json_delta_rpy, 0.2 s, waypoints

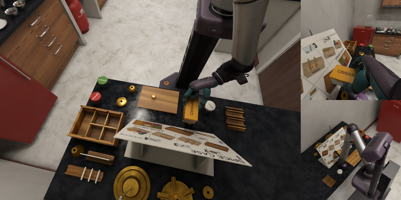R 475 -71 174, 59 -9 -80, -3 -100 9, 32, tips 15 14 124, 15 78 125, 6 45 63, -10 42 56, -22 42 51. Base. Camera 743 -203 699, -44 -8 -90, -19 98 0

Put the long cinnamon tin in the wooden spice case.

{"arm": {"position": {"x": 0.1, "y": -66.4, "z": 1.5}, "rotation": {"roll": -0.1, "pitch": 0.1, "yaw": -0.1}, "grip": 0.18, "thumb": {"thumb_x": 1.3, "thumb_y": 13.8, "thumb_z": -1.8}, "index": {"index_x": 1.5, "index_y": -13.7, "index_z": -1.9}, "middle": {"middle_x": 0.0, "middle_y": 0.0, "middle_z": -0.1}, "ring": {"ring_x": -0.2, "ring_y": 0.2, "ring_z": -0.1}, "little": {"little_x": 0.4, "little_y": 0.0, "little_z": -0.2}}, "base": {"forward": 0.0, "left": -0.1, "turn_left": 0.0}}
